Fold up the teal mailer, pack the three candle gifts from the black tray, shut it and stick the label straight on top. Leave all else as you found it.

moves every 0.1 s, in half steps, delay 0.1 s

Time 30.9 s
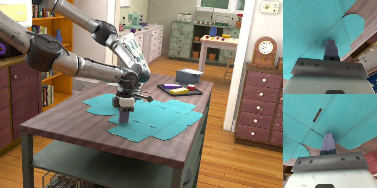C517 R491626543500600500529500404000e421553510 L483625584454588490414453482000e457550646

R502508497 L501516498
R495508489500496500500 L492516490500498500500
R491508477500492500500 L481514478500494500500
R484508453500488500500 L463514451500486500500
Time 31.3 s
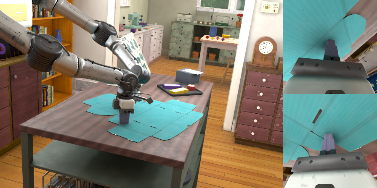C517 R491626543500600501532501405000e421553509 L483625584454588490414453480000e457551645

R474510432500484500500 L443516428500482500500
R468510426499480502500 L432516418500480500500
R469510428499480502500 L432518418499480502500e492518476
R471510432500480500500 L434518422499480502500e495518472
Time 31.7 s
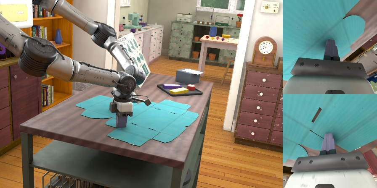C517 R488626531500600500542500409000e417555495 L476625571457589485417454470000e456553642

R471510435500480500500e480498441 L434518422499480502500e491520470
R474510449499484502500 L445518439498486503500
R482508466 L459518460498492503500
R488494485500496500500 L475516480
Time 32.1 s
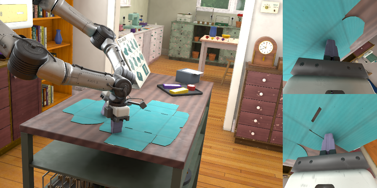C517 R485626520500600500553500415000e414554486 L468625558459589479421454460000e455555638

R484480492500496500500
R447470489500484500500
R404470481500468500500
R373474474500460500500
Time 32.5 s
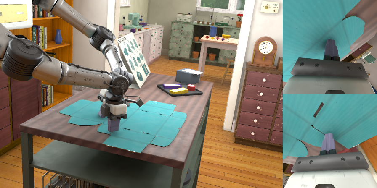C517 R478621518500600500560500420000e408553473 L466625557459588478421453460000e455556637

R369474477500458500500e429486401
R370476492501458503500e437482419
R372480510501460503500
R382490543501466503500
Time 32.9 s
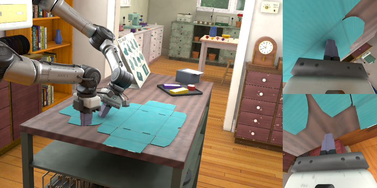C517 R451616515501600500581500442000e394550456 L466625557459588478421453460000e455556637

R393498573499474502500
R404502592500478500500 L488514499
R407504599502478501500
R415506602501480503500
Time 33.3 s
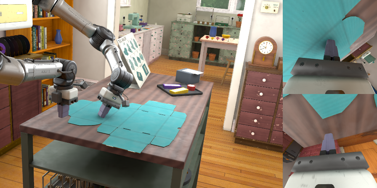C517 R427615533501600500592500460000e393556459 L466625557459588478421453460000e455556637

R424508606499482502500e529538565
R448516612500486500500e537540585
R476522619
R494524616
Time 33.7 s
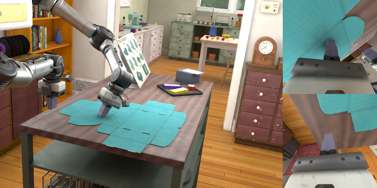C517 R416618556501600500595499470000e400565477 L466625557459588478421453460000e455556637

R500522604
R501516570
R500508539
R497504515
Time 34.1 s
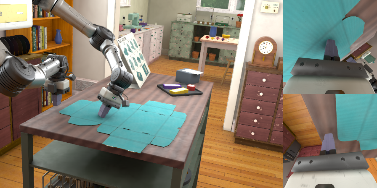C517 R417621572500600500595500469000e403570492 L466625557459588478421453460000e455556637

R497504505
hold
R496500499
hold
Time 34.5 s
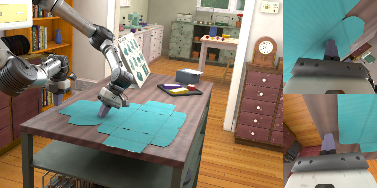C517 R417622574500600500595500469000e403570493 L466625557459588478421453460000e455556637

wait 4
R494502498
hold
hold
hold
R506510509500502500500
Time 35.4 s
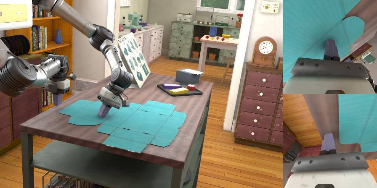C517 R417622574500600500595500469000e403570493 L466625557459588478421453460000e455556637

R513520516500506500500
R514522512
R510518499
R514510493
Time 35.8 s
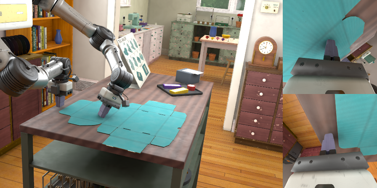C517 R420626576500600500594500467000e403571496 L466625557459588478421453460000e455556637

R518504491
R513500492
hold
hold
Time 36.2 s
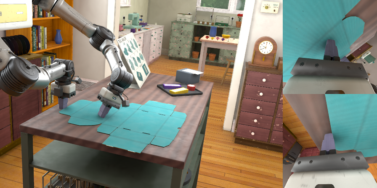C517 R422626575500600500594500467000e404571495 L466625557459588478421453460000e455556637

R502494497
R502488497
R503482495
R506478494
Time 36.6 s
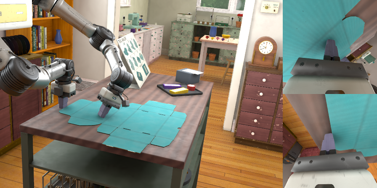C517 R422625575500600501594500467000e404570495 L466625557459588478421453460000e455556637

R509476494
R510476492
R513476492
R513480492
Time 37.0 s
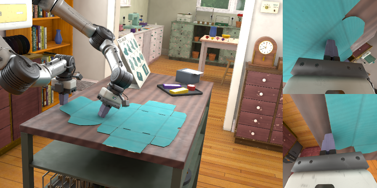C517 R423620574499600501594501467000e406568494 L466625557459588478421453460000e455556637

R497500498
R479524505
R477538506
R486538503e494510506
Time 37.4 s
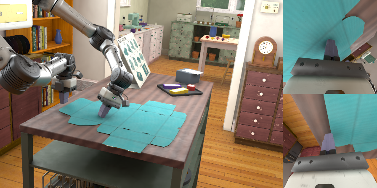C517 R422623575500600500594500467000e404570495 L466625557459588478421453460000e455556637

R498524496
R508502496
R509478494
R513460495
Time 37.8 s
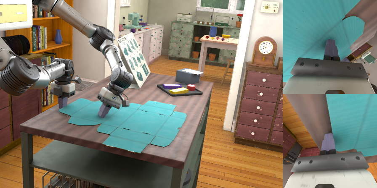C517 R422625575500600500594500467000e405570495 L466625557459588478421453460000e455556637

R524452490
R531454487500500500500
R540462484
R547472481
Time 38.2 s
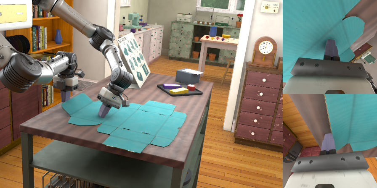C517 R428615573499600501594501467000e408565493 L466625557459588478421453460000e455556637

R552486480
R553502478
R552516477497500493500
R548526479497500491500
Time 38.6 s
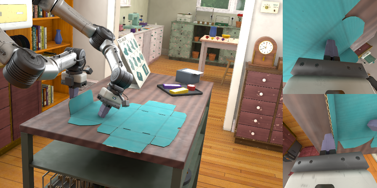C517 R439614569501600500594499467000e411562492 L466625557459588478421453460000e455556637

R544532481496500488500
R538540482495500487500
R526548486495500487500
R512542493497500491500 L491510503
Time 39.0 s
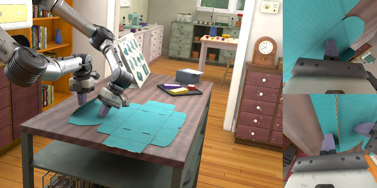C517 R448621566510599497594489467000e411562493 L466625557459588478421453460000e455556637

R478488504502508504500 L501484520
R447430515506520516500e503488488 L510458543504500498500
R443412510508546517500 L518456570510486492500
R458426491507572512500 L520474586514472486500
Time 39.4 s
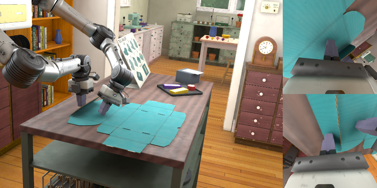C517 R441613567505600498590495457000e411562491 L467620562460589479421455458000e456551646

R481458449504586508500 L510492593517464485500
R503486410502590504500 L504498594518462483500
R519498385501590503500 L508498592518462483500e486470582
R522504385500588500500 L510498593518462483500e483470575
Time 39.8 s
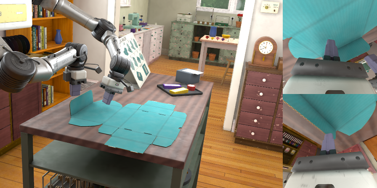C517 R440605551500600500541500409000e401566479 L470618585478596484433473431000e453546665

R517526393500586500500 L509498598520460485500e476476571
R508550406500582500500 L506500598520460485500e474476567
R497584426499574502500 L507500597518462483500
R490600447498560499500 L510504593518464483500
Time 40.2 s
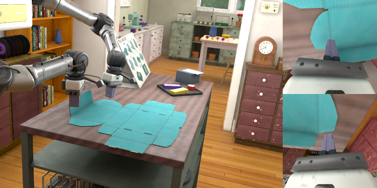C517 R442612533500600501488501401000e388570470 L471617603491599492452489413000e448540679

R489572473498534499500 L510530582515472488500
R494530491 L509552562507484493500
R503510502 L509546530
R503512509500500500500 L503528502
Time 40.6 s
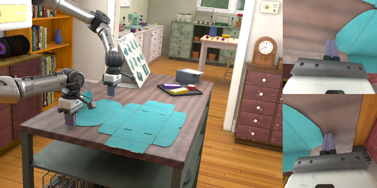C517 R441625527500600500467500406000e383574470 L473624618500600500467500406000e443541685

R505510518 L494512484
R507504519 L492504480
R507500514e512496508 L496500485
hold
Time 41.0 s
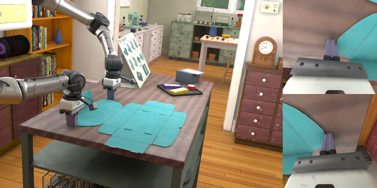C517 R442627531500600500467500406000e385575473 L472627616500600500467500406000e444543683

hold
hold
R501494503 L498494496500500500500
R501488503501498498500 L498488496500498500500
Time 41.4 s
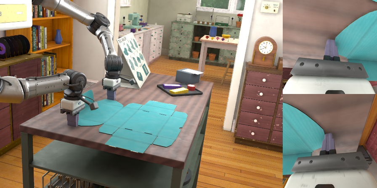C517 R442626531500600500467500406000e385574473 L472626616500600500467500406000e444543683

R501482506 L499482494
R503478507502498501500 L497478493499500502500
R503476509 L497476491
R503474514 L496476485
